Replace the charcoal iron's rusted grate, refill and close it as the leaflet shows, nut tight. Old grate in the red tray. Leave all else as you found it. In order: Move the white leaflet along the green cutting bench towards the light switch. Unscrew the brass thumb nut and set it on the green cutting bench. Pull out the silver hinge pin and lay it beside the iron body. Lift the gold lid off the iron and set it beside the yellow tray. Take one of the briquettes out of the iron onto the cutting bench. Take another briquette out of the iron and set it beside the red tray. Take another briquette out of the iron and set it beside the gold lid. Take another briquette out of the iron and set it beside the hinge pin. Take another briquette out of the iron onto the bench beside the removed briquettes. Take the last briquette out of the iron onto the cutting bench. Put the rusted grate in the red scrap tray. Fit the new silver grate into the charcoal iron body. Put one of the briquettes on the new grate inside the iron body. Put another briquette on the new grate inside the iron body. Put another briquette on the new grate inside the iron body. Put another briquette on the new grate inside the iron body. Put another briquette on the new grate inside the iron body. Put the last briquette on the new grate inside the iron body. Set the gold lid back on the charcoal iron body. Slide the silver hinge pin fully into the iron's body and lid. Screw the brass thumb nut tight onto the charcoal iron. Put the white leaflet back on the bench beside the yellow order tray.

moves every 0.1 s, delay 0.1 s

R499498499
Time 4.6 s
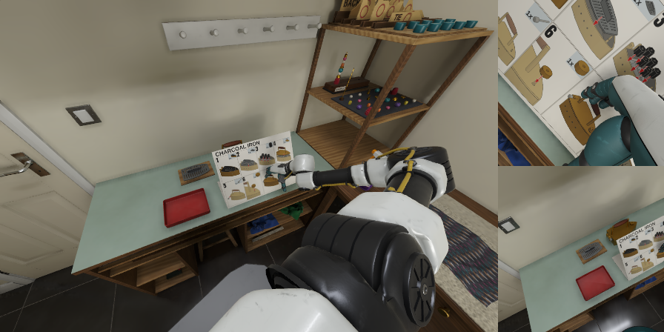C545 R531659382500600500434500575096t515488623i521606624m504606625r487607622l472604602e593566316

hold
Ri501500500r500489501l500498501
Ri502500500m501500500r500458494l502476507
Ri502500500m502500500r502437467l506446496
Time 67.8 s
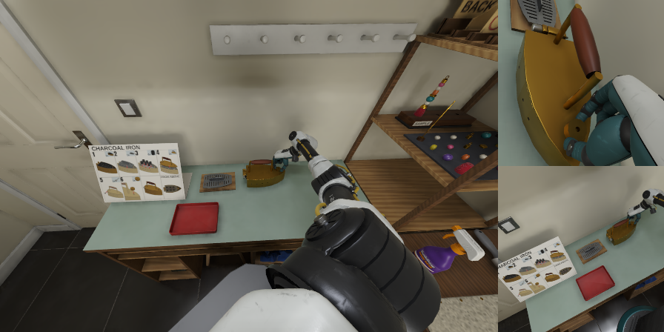C545 R540665411496600494413500549012t517528624i515565625m506545563r490543556l478542551e561595328

hold
Rt499514496i502487496
Rt500506499i501494499
R499498499500502499500t500499500i500501500
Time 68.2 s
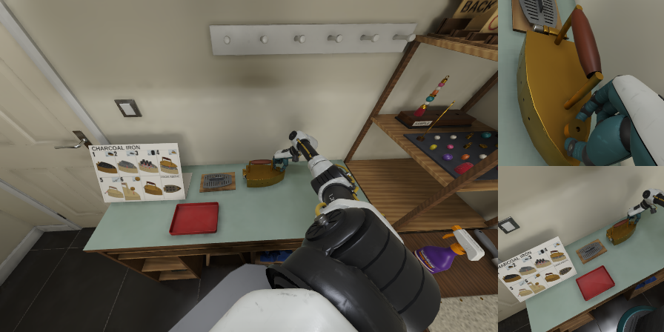C545 R540665412496600494413499549013t516528624i516565625m506545563r490543556l478542551e560595328

R500499499499512500500t500498500i500503500
R500499498498525500500t500497500i500504500
R500499497498535501500
R499498497498537502500t500497500i500501500m500500501r500499501l500500501
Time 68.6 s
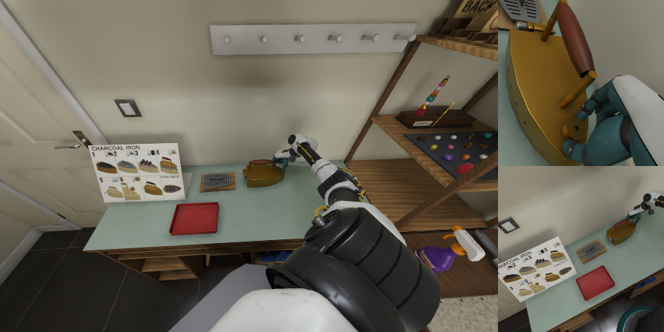C545 R540665411495600494429501570018t517525625i516569625m506545563r490543556l478542551e568597321

R500497497499536503500t499498500i500501500m500499505r500498504l501498503
R499498498499535503500t499499500m500498507l501497504
R499498498499536503500m500498508r500499507l500499504
R499499498499537503500t499500500m500500506r500499505l500499502
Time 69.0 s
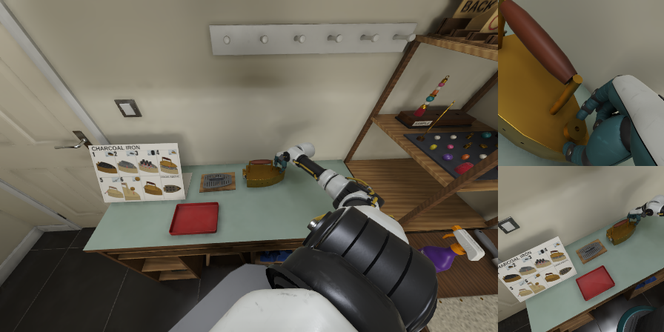C545 R539665411488599496468500595019t516523625i516570625m506543570r490541561l478540555e574600314

R500498498500537503500m500500502r500500504l500500502
R500499498500539503500m500500502r500500502
R500498498500544503500r500500502l501500502
R499499498501549503500
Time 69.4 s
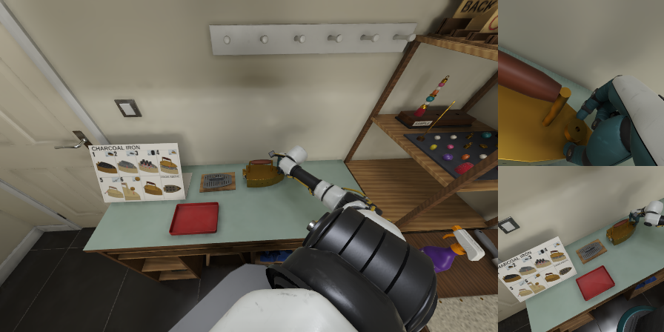C545 R540665411484599503518500598019t515523625i516570625m506543573r490540565l478539557e571606310

R498498498502553503500l501500502
R498499497502555503500
R498498497502557502500
R498499497502550501500l500500501
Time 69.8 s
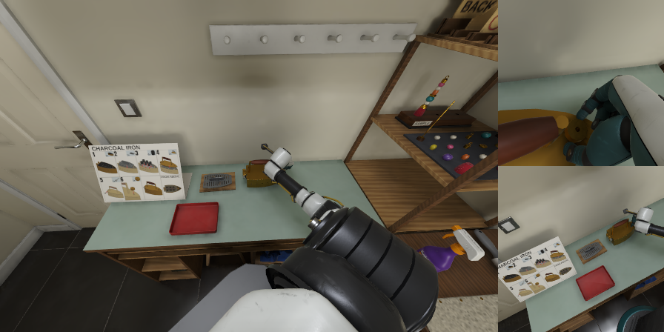C545 R540664411486598516577500563019t515523625i516570625m506543574r490540566l479539559e555615310

R498498498501531500500
R499499499
R500498499500502500500
hold
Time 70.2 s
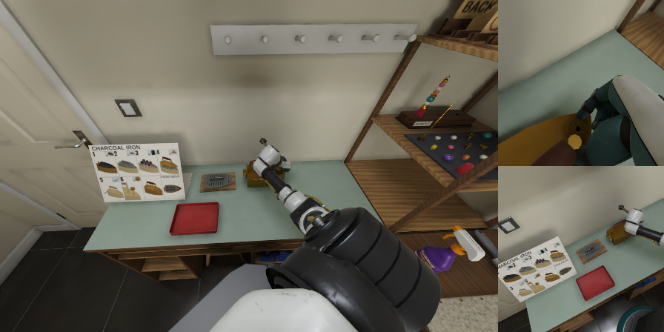C545 R540665411491597521592500540019t515523625i516570625m506543574r490540566l479539560e546616313

hold
Rt500505500i500497500
Rt500506500i500496500
Rt500506500
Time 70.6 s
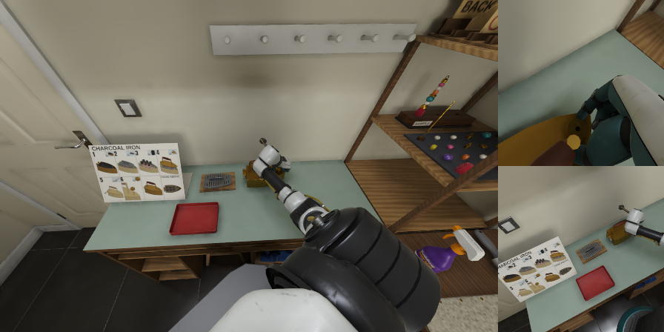C545 R540664411491597521592500540014t515526625i516568625m506543574r490540566l479539560e546616313

Rt500503499
Rt501513496i501487496m500501499r500500499l500500498
Rt502523492i503477492m500500497r500500497
R500498499500499500500t502525491i503476491m500500497l501500497
R501498499499486499500t502525491i503476491m500500497r500500497
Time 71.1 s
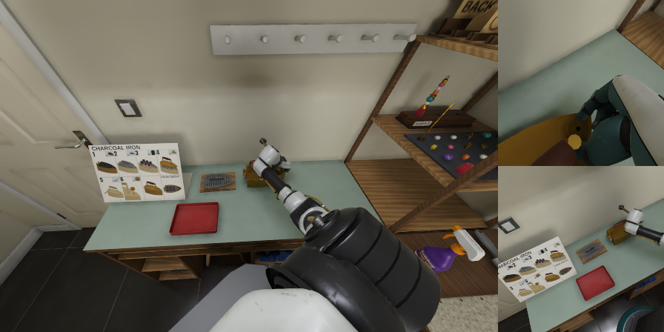C545 R540665411491597521592500540011t515529624i515566625m506543571r490540563l478539557e546616313

R502498500498469499500m500500497r500500497l501501498
R503498500498456498500t502524492i504477492m500500497l501501498
R502498501498451498500t501523492i504479493m500500497r500500497l500500498
R501499501498451497500t500522493i503481494m500500497l500500498
